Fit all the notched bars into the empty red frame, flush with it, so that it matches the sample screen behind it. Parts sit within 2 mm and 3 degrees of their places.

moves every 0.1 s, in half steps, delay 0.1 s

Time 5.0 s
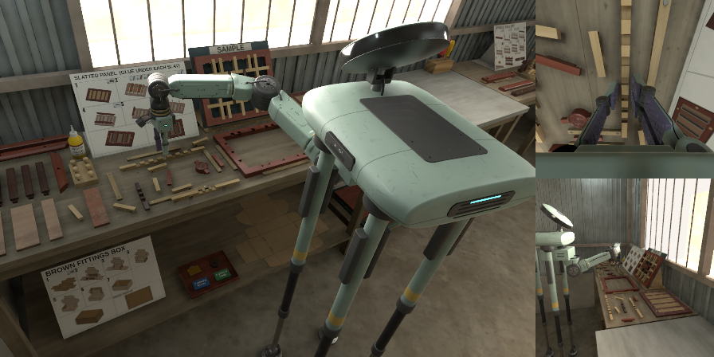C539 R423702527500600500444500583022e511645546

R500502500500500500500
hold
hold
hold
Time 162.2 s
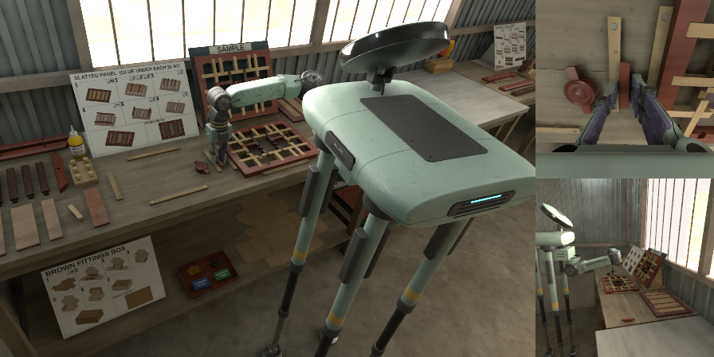C539 R473709530500600500582500557022e554646571

hold
hold
hold
hold
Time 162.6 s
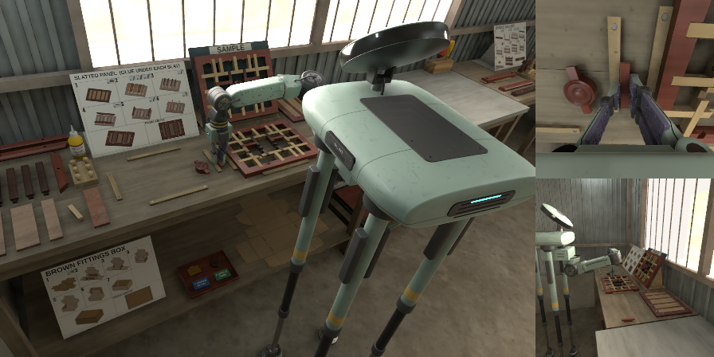C539 R473709530500600500582500557014e554646571

hold
hold
hold
hold
R500476500
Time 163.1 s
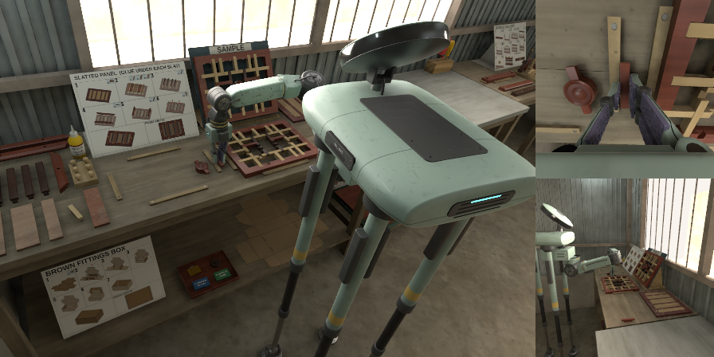C539 R473709530500600500582500557013e554646571

R502454501500498500500
R507448505500486500500
R510456507500472500500
R518466510500466500500
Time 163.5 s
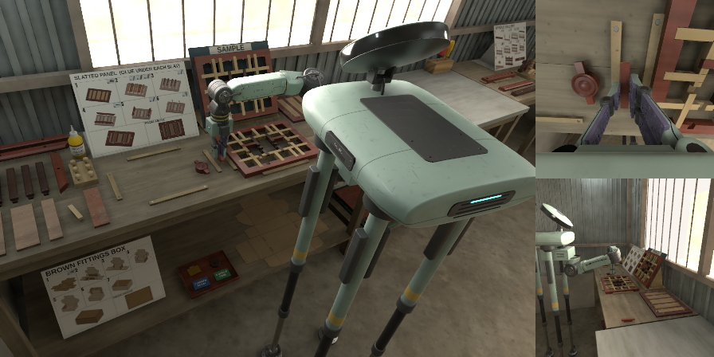C539 R474701531500600500580500560013e555643570

R525476513500466500500
R528482516500464500500
R530488517500464500500
R532492518501464498500
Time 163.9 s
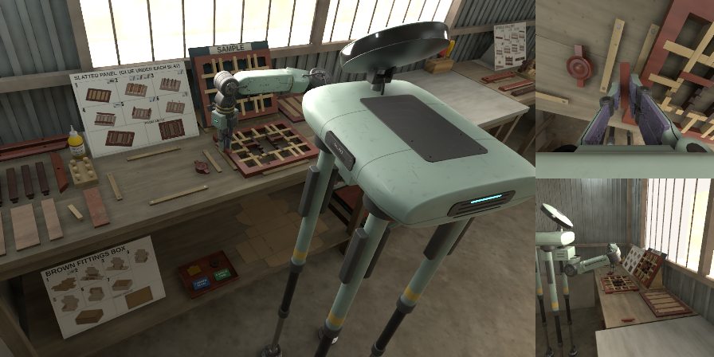C539 R479695534499600500558500581013e562644571

R531494520501464498500
R531496520501464498500
R532496518500464500500e529524508
R532498518500464500500
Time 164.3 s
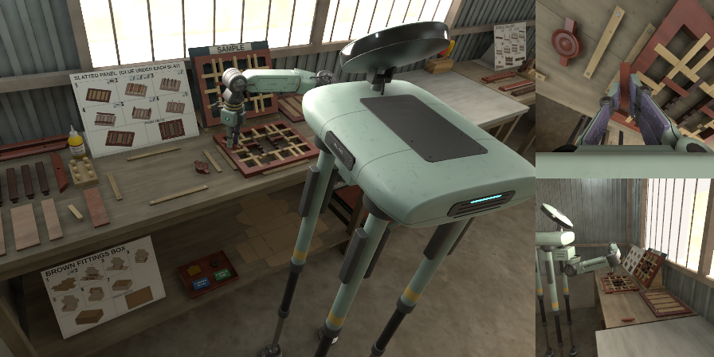C539 R486694538500600500534500594013e569647573

R532500518498464499500
R532500518501464498500e535500500
R532500518501464498500e541486496
R532500518501464498500e538492497
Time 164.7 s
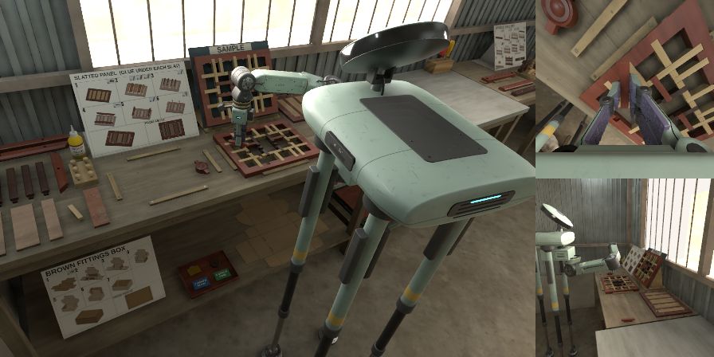C539 R492694541500600500511500599013e575650574

R531502520500464500500e535510500
R531504520500464500500e538502497
R532504518500466500500e543490492
R532506518501464498500e537498494
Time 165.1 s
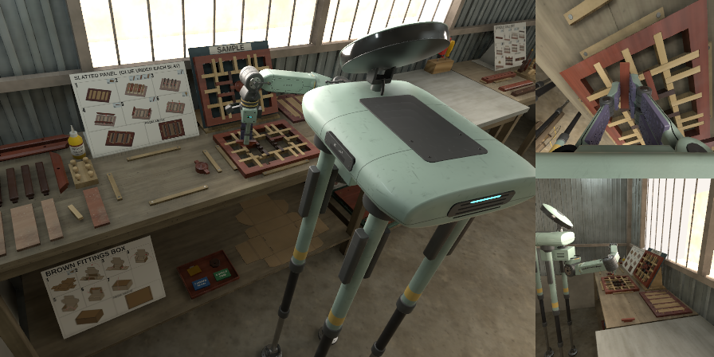C539 R499694545500600500483500599013e583649573

R532508518501464498500e534512497
R528512516498464499500e537504494
R526516515498466499500e534494491
R519520510500476500500e527500494
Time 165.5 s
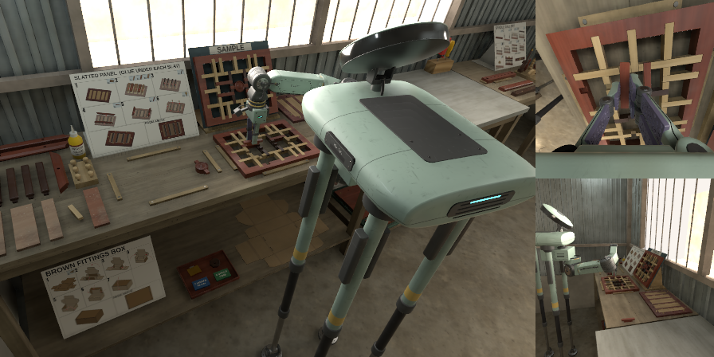C539 R506696549500600500457500590013e592650572

R511524505502488501500
R504522502500494500500
R500514500
R499510502500500500500
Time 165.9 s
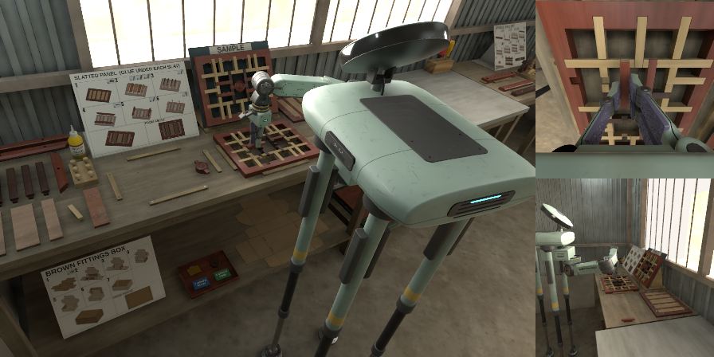C539 R508701551500600500446500584013e596651571

R500508500
R500506500
R500504500
hold
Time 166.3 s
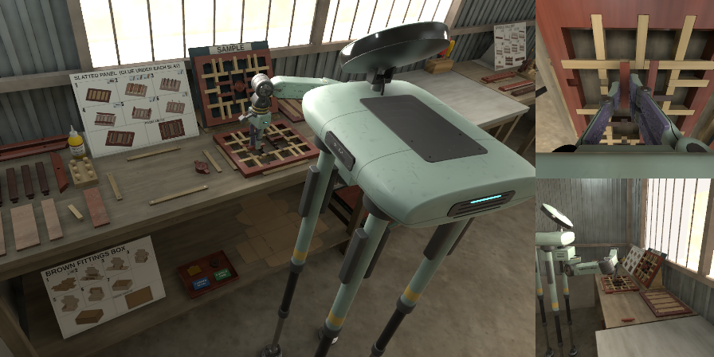C539 R508702551500600500446500584013e596652571

hold
hold
R500506500
R501510498
R501512498
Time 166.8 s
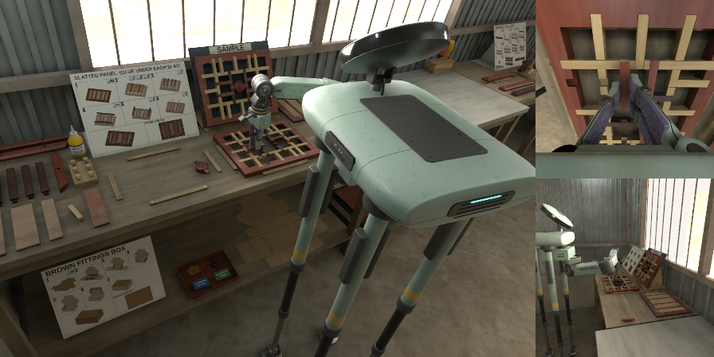C539 R508703551500600500446500584013e596652571

R500510500
R499510502
R500510500
R500510500
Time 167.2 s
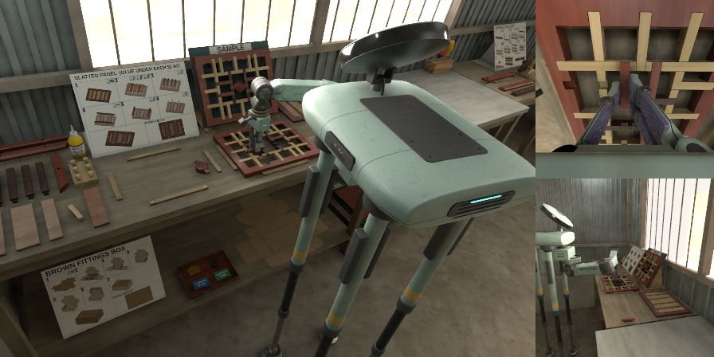C539 R508706551500600500446500584013e596653572

R500510500
R500510500
R500510500
hold
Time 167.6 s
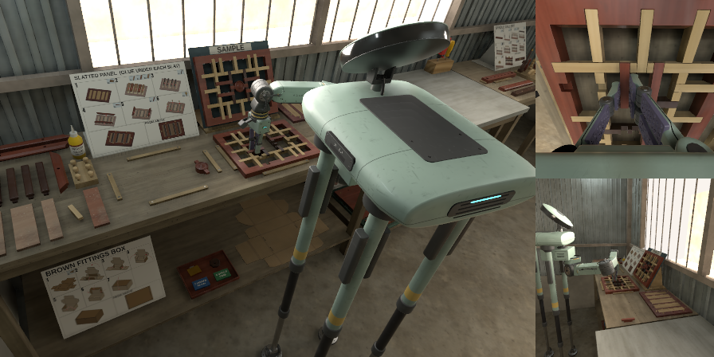C539 R508708551500600500446500584013e596654572

hold
R500502500500500500510
R500502500500500500509
hold
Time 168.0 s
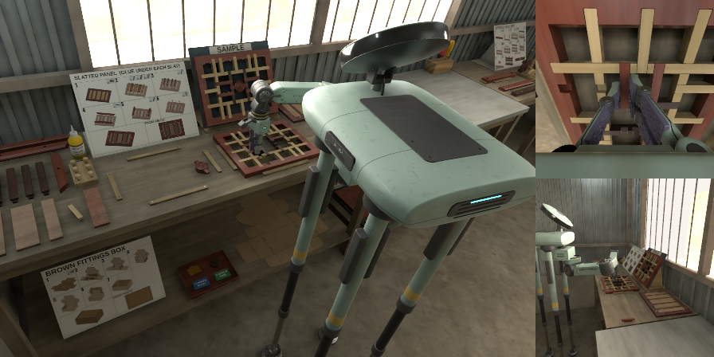C539 R508708551500600500446500584013e596655572

hold
hold
hold
R504474502
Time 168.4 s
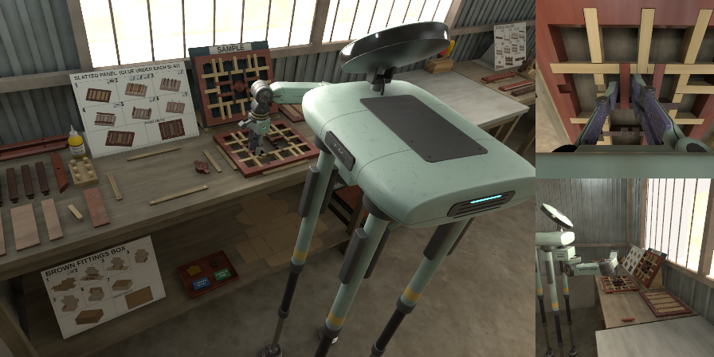C539 R508708551500600500446500584022e596655572

R512450507500502500500
R541448522500512500500
R570462539500522500500
R586476548500528500500
